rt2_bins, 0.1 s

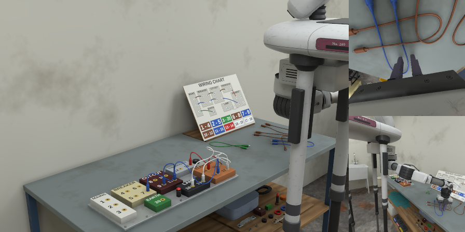R 492 -507 23, -6 -5 -100, 66 -75 0, 20. Base. Camera -550 1295 772, 70 -64 -30, -68 -73 -2

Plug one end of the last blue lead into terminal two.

0 128 128 125 128 128 128 208 128 128 128
